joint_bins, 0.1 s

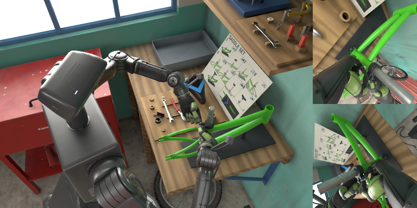R joints 25 39 -32 120 58 -57 129, 471 -52 989, 20 98 -7, 54 -17 -82, 5, tips 18 32 107, 18 59 109, 7 44 64, -10 43 56, -22 41 51. L joints 70 37 -80 96 105 -48 110, 475 -32 989, -23 -97 -11, -37 -1 93, 3, tips 17 -34 107, 18 -57 108, 7 -45 62, -10 -43 56, -22 -42 51. Torso joints 441. Base. Camera 31 -550 1898, 28 59 -75, 88 -47 -5

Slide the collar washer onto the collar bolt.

128 128 128 128 128 128 128 31 128 127 128 128 129 128 128 128 128 128 128 128 128 128 128 128 128 128 128 128 128 128 23 128 129 128 128 127 128 128 128 128 128 128 128 128 128 128 128 128 128 128
